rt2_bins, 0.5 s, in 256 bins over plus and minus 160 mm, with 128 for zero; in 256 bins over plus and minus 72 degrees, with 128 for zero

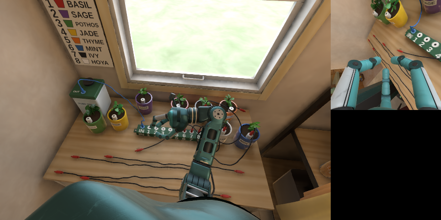R 331 313 240, -47 59 -66, 43 -50 -75, 28, tips 0 -22 152, 19 11 152, -19 11 152. Base. Head 41 52. Camera 87 50 814, 47 41 -78, 66 -75 0

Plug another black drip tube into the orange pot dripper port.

0 109 166 45 120 126 143 208 128 128 128 128 128 128 128 128 128 128 128 128 128 128
